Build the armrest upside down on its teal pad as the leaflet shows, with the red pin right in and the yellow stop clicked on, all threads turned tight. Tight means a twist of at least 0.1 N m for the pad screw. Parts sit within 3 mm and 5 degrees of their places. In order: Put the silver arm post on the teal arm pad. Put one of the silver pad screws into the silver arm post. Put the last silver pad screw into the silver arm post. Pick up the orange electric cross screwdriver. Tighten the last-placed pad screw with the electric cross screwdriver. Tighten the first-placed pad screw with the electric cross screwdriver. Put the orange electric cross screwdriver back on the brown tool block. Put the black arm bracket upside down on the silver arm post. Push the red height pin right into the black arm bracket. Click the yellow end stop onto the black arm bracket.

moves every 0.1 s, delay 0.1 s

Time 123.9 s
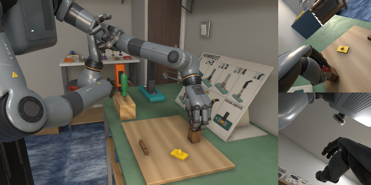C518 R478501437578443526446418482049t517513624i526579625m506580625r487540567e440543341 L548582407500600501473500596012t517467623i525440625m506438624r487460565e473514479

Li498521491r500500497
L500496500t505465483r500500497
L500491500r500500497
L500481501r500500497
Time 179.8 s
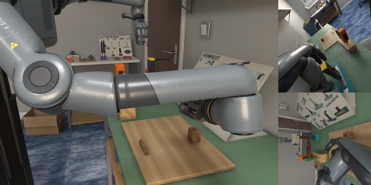C518 R529548389427486567544565562030t517514608i527579610m506544575r487540566e464525333 L499524556500600498472502596065t517494623i527413624m506413625r487460566e423458540

hold
L500500500
hold
hold
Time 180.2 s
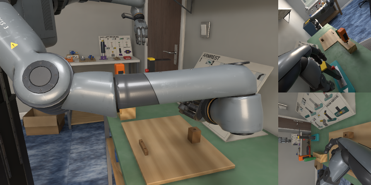C518 R529547389427486567544565562030t517514608i527579610m506544575r487540566e464525333 L499524556500600498472502596065t517494623i527413624m506413625r487460566e423459540

hold
hold
hold
hold
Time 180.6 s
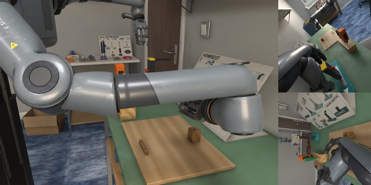C518 R529548389427486567544565562030t517514608i527579610m506544575r487540566e464525333 L499524556500600498472502596065t517494623i527413624m506413625r487460566e423459540

done
